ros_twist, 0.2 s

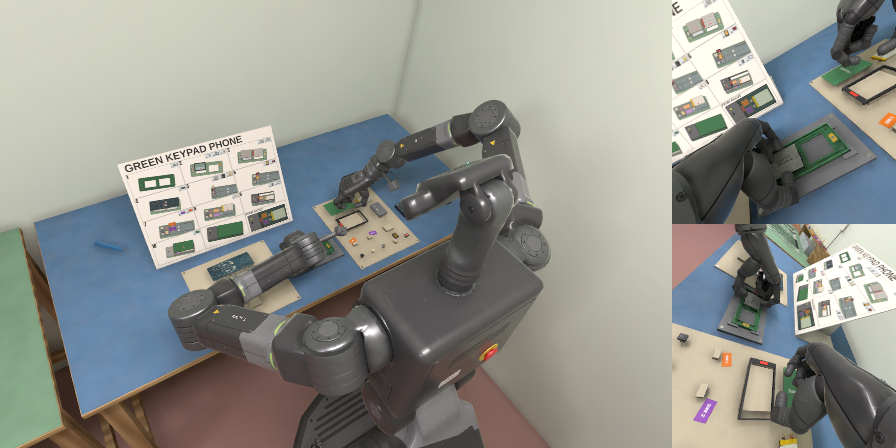R 517 -180 46, 0 0 -100, 35 93 0, 13, tips 17 28 106, 18 67 108, 6 44 74, -10 40 66, -22 39 60. L 447 24 8, 3 -20 -98, -100 1 -3, 20, tips 17 -22 106, 17 -70 108, 6 -44 68, -10 -42 60, -21 -40 55. Base. Camera -212 437 1015, 53 -41 -74, -54 -84 9

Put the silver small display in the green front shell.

right_twist: {linear: {x: 0.000, y: 0.000, z: 0.000}, angular: {x: 0.00, y: 0.00, z: 0.00}}
right_gripper: {position: 0.012}
right_thumb: {thumb_x: 0.000, thumb_y: 0.000, thumb_z: 0.000}
right_index: {index_x: 0.000, index_y: 0.000, index_z: 0.000}
right_middle: {middle_x: 0.000, middle_y: 0.000, middle_z: 0.000}
right_ring: {ring_x: 0.000, ring_y: 0.000, ring_z: 0.000}
right_little: {little_x: 0.000, little_y: 0.000, little_z: 0.000}
left_twist: {linear: {x: 0.000, y: 0.000, z: 0.000}, angular: {x: 0.00, y: 0.00, z: 0.00}}
left_gripper: {position: 0.018}
left_thumb: {thumb_x: 0.001, thumb_y: 0.002, thumb_z: 0.005}
left_index: {index_x: 0.001, index_y: -0.011, index_z: 0.004}
left_middle: {middle_x: 0.000, middle_y: 0.000, middle_z: 0.000}
left_ring: {ring_x: 0.000, ring_y: 0.000, ring_z: 0.000}
left_little: {little_x: 0.000, little_y: 0.000, little_z: 0.000}
cmd_vel: {linear: {x: 0.000, y: 0.000}, angular: {z: 0.00}}
